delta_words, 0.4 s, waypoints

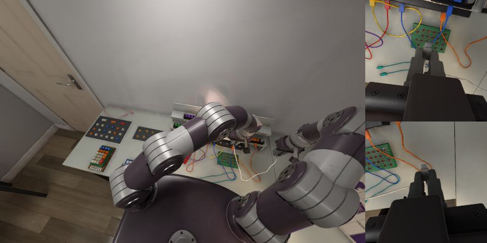R 500 676 282, 1 100 6, 97 0 -22, 11. L 290 681 350, 3 99 14, 98 0 -22, 13. Base. Camera 907, 0 81 59, 100 0 0

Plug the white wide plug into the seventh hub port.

R left 1 up 1 near 2 tipaway 0 close 11 L left 1 up 1 near 2 tipaway 0 close 13 B500500500
